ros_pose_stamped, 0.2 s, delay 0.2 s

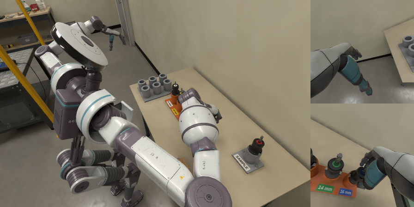R 532 -421 166, -1 -2 -100, 85 -52 0, 56, tips 21 20 153, 34 95 154, 9 96 155. L 603 587 330, 0 0 -100, -100 0 0, 119, tips 22 14 152, 30 -130 154, 6 -130 154. Camera -47 -740 916, 44 59 -68, 74 -66 -10
right_pose: {position: {x: 0.5318, y: -0.4206, z: 0.1659}, orientation: {x: 0.873, y: 0.488, z: -0.010, w: 0.004}}
right_gripper: {position: 0.0558}
right_thumb: {thumb_x: 0.0214, thumb_y: 0.0196, thumb_z: 0.1529}
right_index: {index_x: 0.0340, index_y: 0.0954, index_z: 0.1541}
right_middle: {middle_x: 0.0090, middle_y: 0.0962, middle_z: 0.1545}
left_pose: {position: {x: 0.6028, y: 0.5868, z: 0.3299}, orientation: {x: 0.707, y: -0.707, z: 0.001, w: 0.000}}
left_gripper: {position: 0.1190}
left_thumb: {thumb_x: 0.0216, thumb_y: 0.0135, thumb_z: 0.1519}
left_index: {index_x: 0.0299, index_y: -0.1297, index_z: 0.1536}
left_middle: {middle_x: 0.0058, middle_y: -0.1302, middle_z: 0.1545}

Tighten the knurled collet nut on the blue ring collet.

right_pose: {position: {x: 0.5309, y: -0.4208, z: 0.1654}, orientation: {x: 0.662, y: 0.749, z: 0.000, w: 0.001}}
right_gripper: {position: 0.0560}
right_thumb: {thumb_x: 0.0215, thumb_y: 0.0197, thumb_z: 0.1530}
right_index: {index_x: 0.0340, index_y: 0.0953, index_z: 0.1541}
right_middle: {middle_x: 0.0090, middle_y: 0.0965, middle_z: 0.1545}
left_pose: {position: {x: 0.6027, y: 0.5871, z: 0.3300}, orientation: {x: 0.707, y: -0.707, z: 0.000, w: 0.000}}
